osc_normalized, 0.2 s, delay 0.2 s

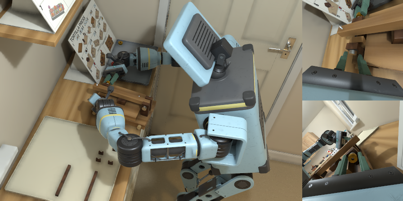R 591 -189 75, 16 99 0, 86 -14 -50, 32. L 613 -41 72, 38 -68 -63, -79 12 -60, 31. Base. Camera 266 1184 1380, 5 -71 -71, -98 -17 10

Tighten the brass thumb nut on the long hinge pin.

[-0.001, 0.000, 0.001, -0.088, -0.566, 0.000, 0.28, 0.002, -0.002, 0.003, 0.066, 0.393, 0.005, 0.34, 0.000, 0.000, 0.000]
